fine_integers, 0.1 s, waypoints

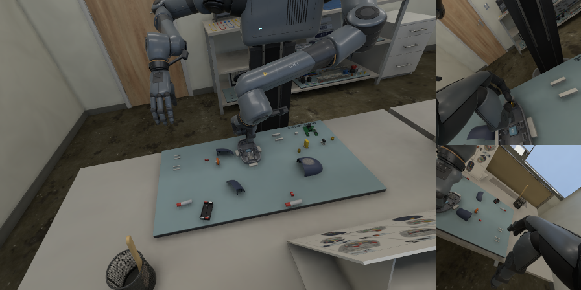R 350 -414 903, 0 0 -100, 100 0 0, 96, tips 17 -13 122, 29 106 123, 6 107 125, -18 107 121. L 394 -161 786, -5 -1 -100, 93 36 -5, 0, tips 17 -34 108, 25 -54 110, 6 -44 65, -13 -41 58. Base. Camera 992 -180 1259, -77 -11 -63, -3 99 -14
35009,-41390,90343,-22207,-22214,2,9600,1682,-1268,12194,2906,10595,12350,560,10699,12462,-1797,10678,12108,39416,-16053,78598,-17543,-25608,556,0,1691,-3420,10782,2454,-5390,10950,560,-4418,6513,-1338,-4132,5825,0,0,0

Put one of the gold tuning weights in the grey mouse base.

35022,-41388,90340,-22211,-22215,0,9600,1682,-1266,12195,2905,10593,12350,560,10697,12462,-1797,10676,12109,39460,-16054,78429,-17514,-25640,580,0,1807,-3930,10569,2459,-4931,10706,560,-4417,6574,-1325,-4089,5846,0,0,2
